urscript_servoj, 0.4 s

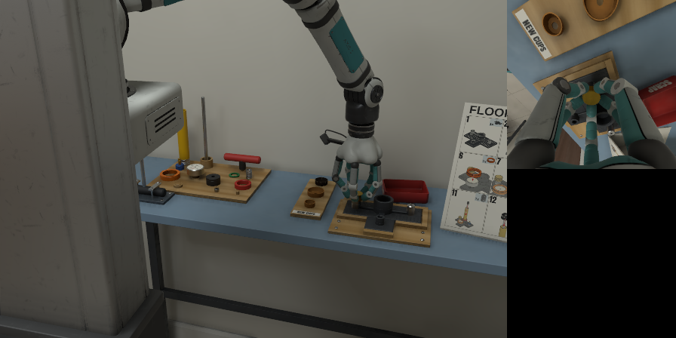R joints 36 70 71 0 39 43, 570 -369 817, 0 0 -100, 18 -98 0, 24, tips 0 -20 146, 19 -7 146, 12 16 146, -12 16 146, -19 -6 146. Torso joints 810. Base. Camera -592 -443 1356, 89 26 -38, 27 -96 -2
servoj([0.6270, 1.2209, 1.2458, 0.0002, 0.6758, 0.7578])
rq_move(216)
set_thumb([0.000, -0.020, 0.146])
set_index([0.019, -0.007, 0.146])
set_middle([0.012, 0.016, 0.146])
set_ring([-0.012, 0.016, 0.146])
set_little([-0.019, -0.006, 0.146])
set_torso([0.810])
set_base([0.000, 0.000, 0.0000])

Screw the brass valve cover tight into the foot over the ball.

servoj([0.6274, 1.2197, 1.2460, 0.0032, 0.6775, 1.5956])
rq_move(240)
set_thumb([0.000, -0.010, 0.141])
set_index([0.005, -0.002, 0.139])
set_middle([0.004, 0.005, 0.140])
set_ring([-0.004, 0.004, 0.139])
set_little([-0.007, -0.002, 0.140])
